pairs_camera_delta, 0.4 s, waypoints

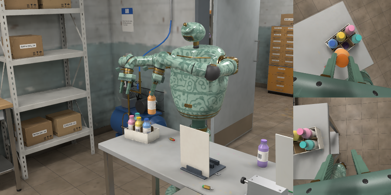R -146 -36 2137, -19 98 -2, -80 -14 58, 44. L 29 -27 1918, -30 92 24, -5 -26 96, 27. Base. Camera 765, -3 -96 -26

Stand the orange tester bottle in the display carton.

R: position x=+0 y=+0 z=+0 | L: position x=+2 y=+93 z=+25 rotation rx=-0.5 ry=+0.0 rz=-0.1 grip=-6 | base forward=+0 left=+0 turn_left=+0.0
